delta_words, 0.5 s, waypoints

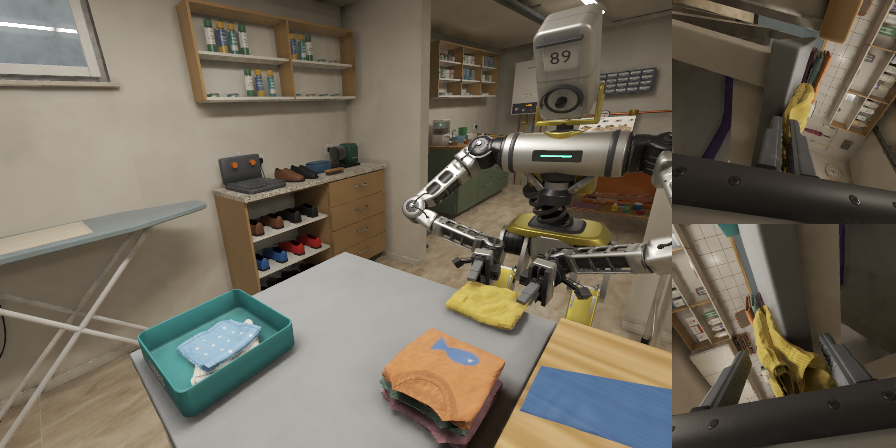R 332 453 724, -59 21 -78, 15 98 14, 78. L 423 452 654, -79 20 -58, -14 -98 -15, 7. Base. Camera 460, -2 31 95, 100 7 0

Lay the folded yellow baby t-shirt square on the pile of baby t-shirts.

R right 4 up 11 away 4 close 16 L down 1 tipaway 0 close 2 B500500500
